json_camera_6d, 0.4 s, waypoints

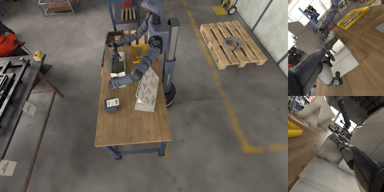R -308 -427 1781, 22 86 45, 6 45 -89, 29, tips 56 104 74, 26 141 100, 4 153 102, -18 145 97, -40 121 87. L -273 -131 1517, 5 37 93, 3 93 -37, 24, tips 17 -20 106, 17 -74 108, 6 -44 74, -10 -41 66, -21 -39 59. Base. Camera 1280, -6 -52 -85
{"right": {"position": [-0.308, -0.427, 1.781], "rotation": [0.973, -0.225, -0.044, 0.064, 0.451, -0.890], "gripper": 0.029, "thumb": [0.056, 0.104, 0.074], "index": [0.026, 0.141, 0.100], "middle": [0.004, 0.153, 0.102], "ring": [-0.018, 0.145, 0.097], "little": [-0.040, 0.121, 0.087]}, "left": {"position": [-0.273, -0.131, 1.517], "rotation": [0.998, -0.047, -0.037, 0.030, 0.928, -0.370], "gripper": 0.024, "thumb": [0.017, -0.020, 0.106], "index": [0.017, -0.074, 0.108], "middle": [0.006, -0.044, 0.074], "ring": [-0.010, -0.041, 0.066], "little": [-0.021, -0.039, 0.059]}, "base": [0.000, 0.000, 0.000]}

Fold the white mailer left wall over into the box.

{"right": {"position": [-0.304, -0.418, 1.798], "rotation": [0.967, -0.241, -0.079, 0.044, 0.466, -0.883], "gripper": 0.032, "thumb": [0.058, 0.101, 0.078], "index": [0.026, 0.144, 0.096], "middle": [0.004, 0.153, 0.102], "ring": [-0.018, 0.145, 0.098], "little": [-0.041, 0.122, 0.084]}, "left": {"position": [-0.279, -0.131, 1.521], "rotation": [0.998, -0.049, -0.040, 0.031, 0.928, -0.371], "gripper": 0.024, "thumb": [0.017, -0.020, 0.106], "index": [0.017, -0.074, 0.108], "middle": [0.006, -0.044, 0.074], "ring": [-0.010, -0.041, 0.066], "little": [-0.022, -0.039, 0.059]}, "base": [0.000, 0.000, 0.000]}
